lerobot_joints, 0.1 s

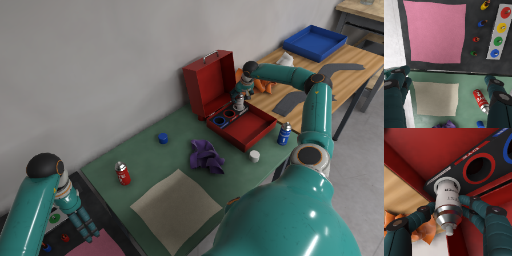R joints 101 92 -93 77 -86 62 132, 572 -566 97, 28 -18 -94, 54 84 0, 37, tips 0 -28 145, 12 26 146, -12 26 147. L joints 130 92 -93 106 -67 94 39, 449 335 238, -1 -1 -100, 100 0 -1, 126, tips 0 75 145, 12 -74 147, -12 -74 147. Torso joints 427. Base. Camera -44 335 948, 53 -48 -70, -69 -72 -2
{"right_j1.pos": 101.4, "right_j2.pos": 91.8, "right_j3.pos": -93.0, "right_j4.pos": 76.7, "right_j5.pos": -86.2, "right_j6.pos": 62.0, "right_j7.pos": 131.9, "right_grip.pos": 29, "right_thumb_x.pos": 0.0, "right_thumb_y.pos": -27.8, "right_thumb_z.pos": 144.9, "right_index_x.pos": 11.5, "right_index_y.pos": 25.6, "right_index_z.pos": 146.2, "right_middle_x.pos": -11.5, "right_middle_y.pos": 26.3, "right_middle_z.pos": 146.5, "left_j1.pos": 130.0, "left_j2.pos": 92.4, "left_j3.pos": -93.4, "left_j4.pos": 105.5, "left_j5.pos": -67.2, "left_j6.pos": 94.3, "left_j7.pos": 39.1, "left_grip.pos": 100, "left_thumb_x.pos": 0.0, "left_thumb_y.pos": 75.1, "left_thumb_z.pos": 145.4, "left_index_x.pos": 11.5, "left_index_y.pos": -74.0, "left_index_z.pos": 146.6, "left_middle_x.pos": -11.5, "left_middle_y.pos": -74.0, "left_middle_z.pos": 146.6, "t1.pos": 427.5, "forward.pos": 0.0, "left.pos": 0.0, "turn_left.pos": 0.0}

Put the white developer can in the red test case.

{"right_j1.pos": 101.3, "right_j2.pos": 91.8, "right_j3.pos": -93.0, "right_j4.pos": 76.7, "right_j5.pos": -86.1, "right_j6.pos": 61.8, "right_j7.pos": 131.9, "right_grip.pos": 21, "right_thumb_x.pos": 0.0, "right_thumb_y.pos": -25.4, "right_thumb_z.pos": 144.5, "right_index_x.pos": 11.5, "right_index_y.pos": 23.6, "right_index_z.pos": 145.7, "right_middle_x.pos": -11.5, "right_middle_y.pos": 24.3, "right_middle_z.pos": 146.1, "left_j1.pos": 129.9, "left_j2.pos": 92.4, "left_j3.pos": -93.4, "left_j4.pos": 105.5, "left_j5.pos": -67.2, "left_j6.pos": 94.2, "left_j7.pos": 39.1, "left_grip.pos": 100, "left_thumb_x.pos": 0.0, "left_thumb_y.pos": 75.1, "left_thumb_z.pos": 145.4, "left_index_x.pos": 11.5, "left_index_y.pos": -74.0, "left_index_z.pos": 146.6, "left_middle_x.pos": -11.5, "left_middle_y.pos": -74.0, "left_middle_z.pos": 146.6, "t1.pos": 427.5, "forward.pos": 0.0, "left.pos": -0.2, "turn_left.pos": 0.0}
